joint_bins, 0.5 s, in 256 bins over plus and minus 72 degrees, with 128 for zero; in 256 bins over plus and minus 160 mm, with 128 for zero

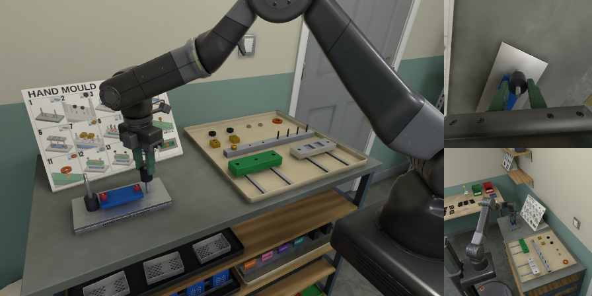R joints -52 59 55 0 66 111, 513 470 104, -1 0 -100, -86 -51 1, 31. Torso joints 539. Base. Camera -113 575 499, 77 -42 -48, -46 -89 3

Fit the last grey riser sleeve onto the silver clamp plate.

128 134 129 128 121 128 0 128 128 128 128
